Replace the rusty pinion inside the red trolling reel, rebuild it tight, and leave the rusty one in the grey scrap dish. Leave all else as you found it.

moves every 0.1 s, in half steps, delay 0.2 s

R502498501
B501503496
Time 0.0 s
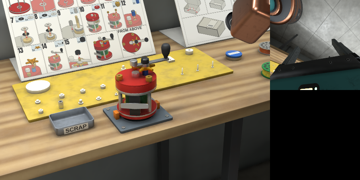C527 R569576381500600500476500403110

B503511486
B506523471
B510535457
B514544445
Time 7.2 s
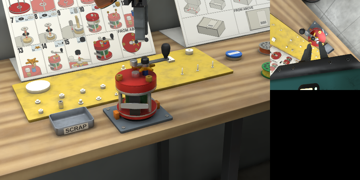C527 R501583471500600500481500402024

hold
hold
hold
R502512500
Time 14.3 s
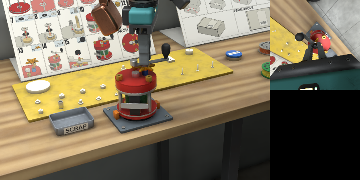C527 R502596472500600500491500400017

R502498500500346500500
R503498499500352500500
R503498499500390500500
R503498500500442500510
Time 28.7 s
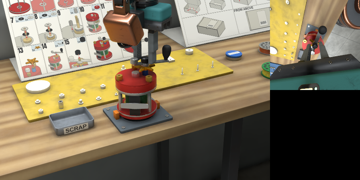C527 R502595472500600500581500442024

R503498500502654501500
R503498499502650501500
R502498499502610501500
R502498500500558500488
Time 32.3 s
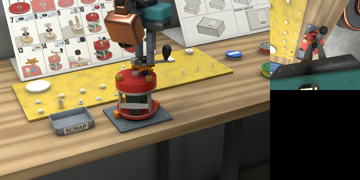C527 R502595472500600500582500443027

R503498500502656501500
R503498499502650501500
R502498499500610500500
R502498500500558500488
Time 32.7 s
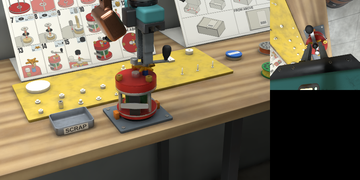C527 R502595472500600500509500400024

R502498500500482500500
R502496500500418502500
R502496500500372502500
R502496500500352500500
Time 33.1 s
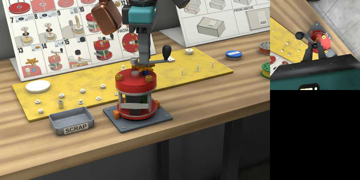C527 R502595472500600500491500400017

R502496500500346500500
R503496499500352500500
R503496499500390500500
R503496500500442500510
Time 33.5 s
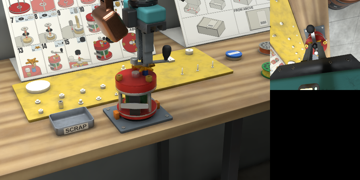C527 R502595472500600500570500428017

R503496500500518500507
R503498501500582500500
R503498501500626500500
R503498500500648500500
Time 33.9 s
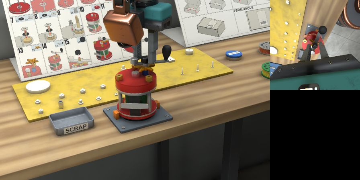C527 R502595472500600500577500436024

R503498500500654500500
R503498499500648500500
R502498499499610502500
R502496500500558502488
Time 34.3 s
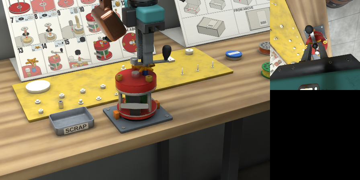C527 R502595472500600500519500402024

R502496500500482502500
R502496500500418500500
R502496500500374500500
R502496500500352500500
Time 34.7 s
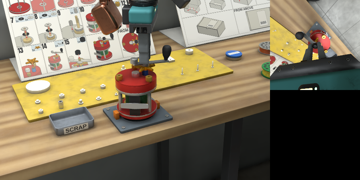C527 R502595472500600500492500400017

R502496500500346500500
R503496499500352500500
R503496499500390500500
R503496500500442500510
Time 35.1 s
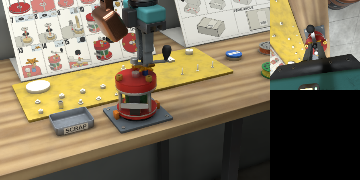C527 R502595472500600500570500428017

R503496500500518500507
R503496501500582500500
R503498501501626502500
R503498500501648502500
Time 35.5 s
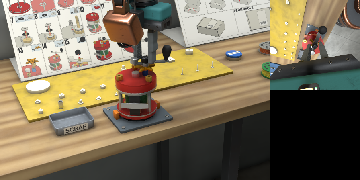C527 R502595472500600500581500442024

R503498500502654501500
R503498499500648500500
R502498499500610500500
R502498500500558500488
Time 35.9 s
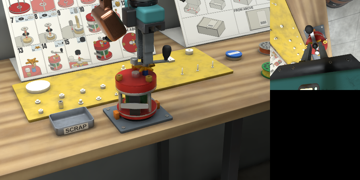C527 R502595472500600500519501402024

R502496500500482502500
R502496500500418502500
R502496500500374502500
R502496500500352500500
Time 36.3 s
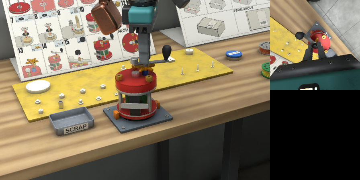C527 R502595472500600500492500400017

R502496500500346500500
R503496499500352500500
R503496499500390500500
R503496500500442500510
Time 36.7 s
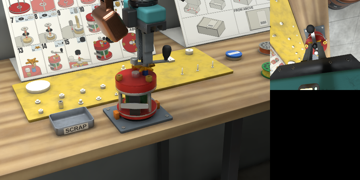C527 R502595472500600500562500422017

R503496500500518500507
R503496501500582500500
R503498501500626500500
R503498500500648500500
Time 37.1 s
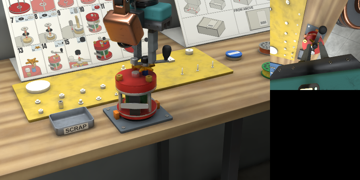C527 R502595472500600500581500442024

R503498500500654500500
R503498499500648500500
R502498499500610500500
R502496500500558502488
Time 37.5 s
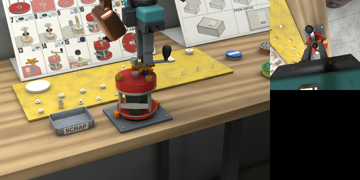C527 R502595472500600500519500402024

R502496500500482502500
R502496500500418502500
R502496500500374500500
R502496500500352500500
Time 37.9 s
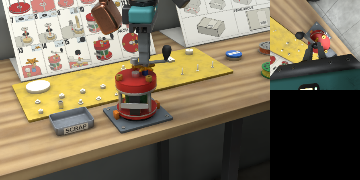C527 R502595472500600500492500400017

R502496500500346500500
R503496499500352500500
R503496499500390500500
R503496500500442500510
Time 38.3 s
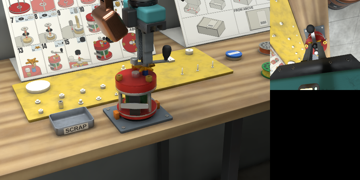C527 R502595472500600500562500422017

R503496500500518500507
R503496501500582500500
R503498501500626500500
R503498500501648502500
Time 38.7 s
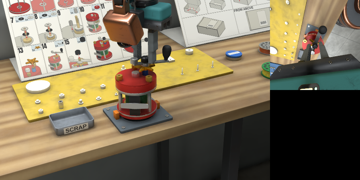C527 R502595472500600500577500436024

R503498500502654501500
R503498499502648501500
R502498499500610500500
R502498500500558500488
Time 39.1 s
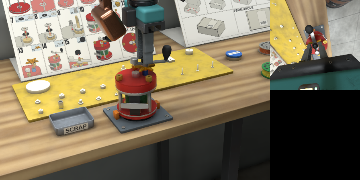C527 R502595472500600500519500402024

R502496500500482500500
R502496500500418502500
R502496500500374502500
R502496500500352502500
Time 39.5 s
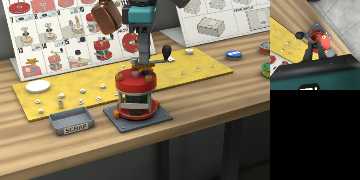C527 R502595472500600500492500400017

R502496500500346500500
R503496499500350500500
R503496499500390500500
R503496500500434500500
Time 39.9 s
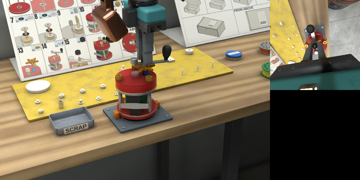C527 R502595472500600500570500428017

hold
hold
hold
hold
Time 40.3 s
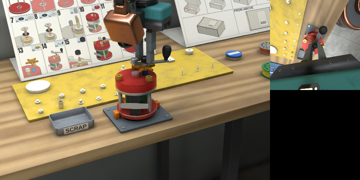C527 R502595472500600500587500451017

R503496501500546500510
R503496501500594500507
R503496501500634500500
R503498500500650500500
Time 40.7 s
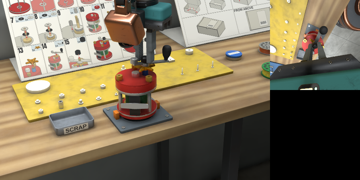C527 R502595472500600500582500443027

R503498500500654500500
R503498499500648500500
R502498499500610500500
R502498500502558500488
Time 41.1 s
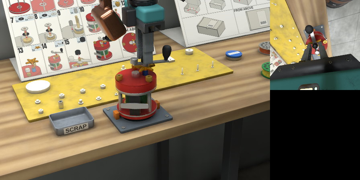C527 R502595472500600500509500400024

R502496500500482502500
R502496500500418502500
R502496500500374502500
R502496500500352500500
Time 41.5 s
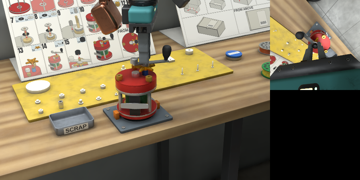C527 R502595472500600500492500400017

R502496500500346500500
R503496499500352500500
R503496499500390500500
R503496500500442500510
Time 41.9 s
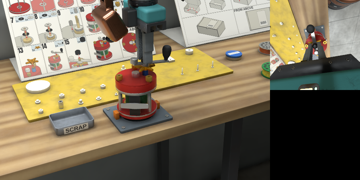C527 R502595472500600500562500422017

R503496500500518500507
R503498501500582500500
R503498501500626500500
R503498500500646500500
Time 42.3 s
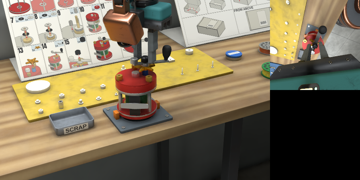C527 R502595472500600500581500442024

R503498500500654500500
R503498499502650501500
R502498499502612501500
R502496500502558502488
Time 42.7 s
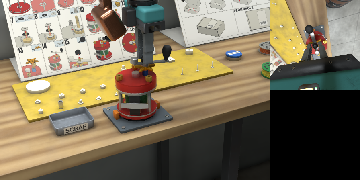C527 R502595472500600500519500402024

R502496500500482502500
R502496500500418500500
R502496500500372500500
R502496500500352500500
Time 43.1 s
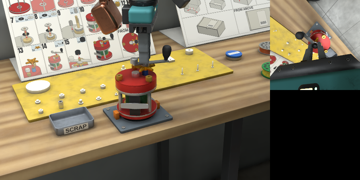C527 R502595472500600500491500400017

R502496500500344500500
R503496499500352500500
R503496499500390500500
R503496500500442500510
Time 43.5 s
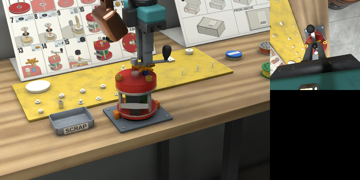C527 R502595472500600500563501422017

R503496500500518500507
R503498501500582500500
R503498501498628501500
R503498500498648501500
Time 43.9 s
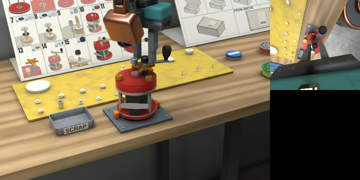C527 R502595472500600500581501442024

R503498500500654500500
R503496499500648500500
R502498499500610500500
R502496500500558500488
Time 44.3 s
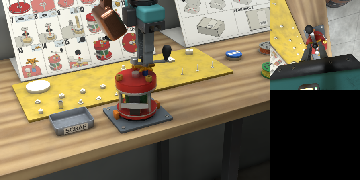C527 R502595472500600500519500402024

R502498500500482500500
R502496500500418500500
R502496500500374500500
R502496500500352500500
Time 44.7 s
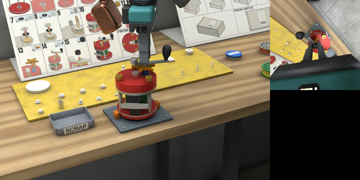C527 R502595472500600500492500400017

R502496500500346502500
R503496499499352502500
R503496499500390500500
R503496500500442500510
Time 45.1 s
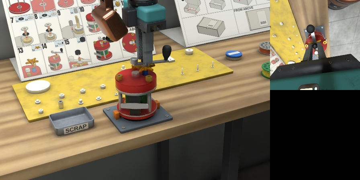C527 R502595472500600500570500428017

R503498500500518500507
R503498501500582500500
R503498501500626500500
R503498500500648500500
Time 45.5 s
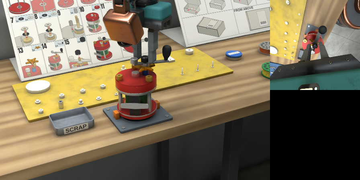C527 R502595472500600500577500436024

R503498500500654500500
R503498499502648501500
R502496499502610501500
R502496500502558500489
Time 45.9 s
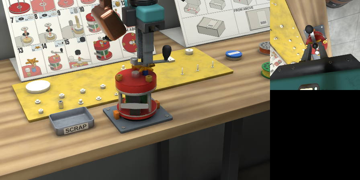C527 R502595472500600500509500400024

R502496500500482500500
R502498500500418500500
R502498500498374500500
R504498500500352502500
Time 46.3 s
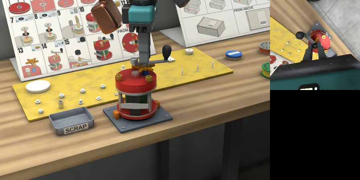C527 R502595472500600501492501400017

R502498500500346502500
R503498499500352500500
R503498499500390500500
R503498500499442499510
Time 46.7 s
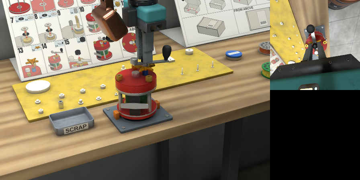C527 R502595472499600500562501422017

R503498500500518500507
R503498501500582500500
R503496501500626500500
R503496500500648500500
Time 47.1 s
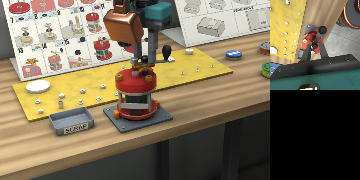C527 R502595472500600500581500442024

R503496500500654500500
R503498499500650500500
R502498499500610500500
R502496500500558500488
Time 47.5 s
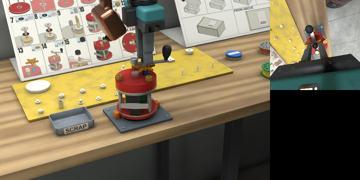C527 R502595472500600500519500402024

R502494500500482502500
R502492500500418502500
R502490500500374502500
R502490500500360500500
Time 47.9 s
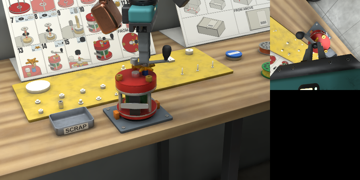C527 R502594472500600500491500400017

R502492500500392500500
R503496499500436500500
R503498499500472500500
hold
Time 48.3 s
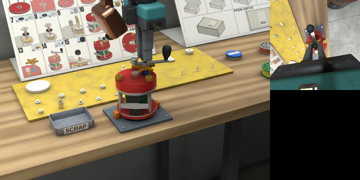C527 R502593472500600500554500416017

hold
hold
R503480500
R499462502
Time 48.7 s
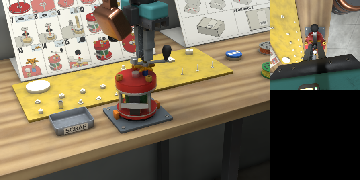C527 R502594472500600500560500420017

R482446511500502500500
R456442522500506500500
R416456539500510500500
R383472555500512500500
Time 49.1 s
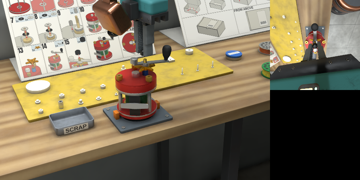C527 R501588472499600500560500420017

R360490565500514500500
R349504571500514500500
R352530568502514501500
R362558564502514501500
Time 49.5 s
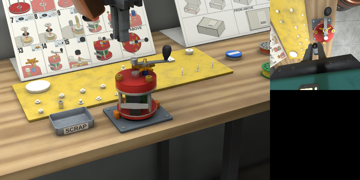C527 R480584482500600500554500416017

R385596554501514503500
R410624543501514503500
R441638529501514503500
R464638517502512501500
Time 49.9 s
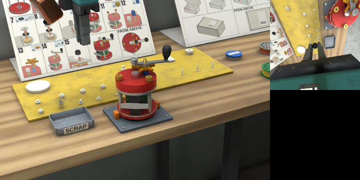C527 R462594490500600500548500412017

R483618507
R494592504
R500556500499502502500
hold
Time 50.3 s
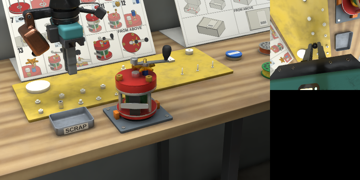C527 R456615493500600500542500409017

hold
hold
hold
R502508501
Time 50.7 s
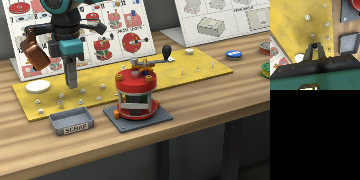C527 R455620493499600500542500409017

R502518501
R502526501
R503528499
R503524499
R504520500
